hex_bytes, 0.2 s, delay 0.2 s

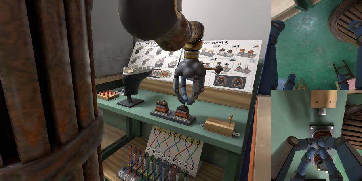R 229 228 668, 1 100 0, -99 1 -13, 17, tips 0 -18 179, 18 0 179, 0 18 179, -18 0 178. L -452 44 813, 0 100 0, 95 0 -30, 195, tips 0 110 179, 110 0 179, 0 -110 179, -110 0 179. Base. Camera 321, 0 27 96, 100 0 0

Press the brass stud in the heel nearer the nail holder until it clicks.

807807858800800800EA68008008008008008008008008008008008007FA7F5801800800800000800800800800800800800800800800800800800800800
